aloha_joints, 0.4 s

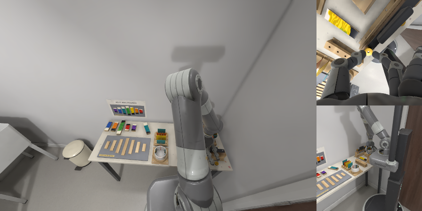R joints -13 36 -55 135 44 41 59, 359 -220 151, 0 0 -100, -90 -43 0, 16, tips 0 -21 176, 30 125 157, 0 18 178, -30 124 157. Torso joints 867. Base. Camera 22 146 923, 73 -10 -67, -13 -99 0
[-0.229, 0.622, -0.954, 2.357, 0.766, 0.720, 1.038, 0.11, 0.000, -0.021, 0.176, 0.030, 0.125, 0.157, 0.000, 0.018, 0.178, -0.030, 0.124, 0.157, 0.867, 0.000, 0.000, 0.000]

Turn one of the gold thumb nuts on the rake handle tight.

[-0.227, 0.664, -0.954, 2.356, 0.831, 0.731, 1.122, 0.10, 0.000, -0.021, 0.176, 0.030, 0.125, 0.157, 0.000, 0.019, 0.178, -0.030, 0.124, 0.157, 0.867, 0.000, 0.000, 0.000]
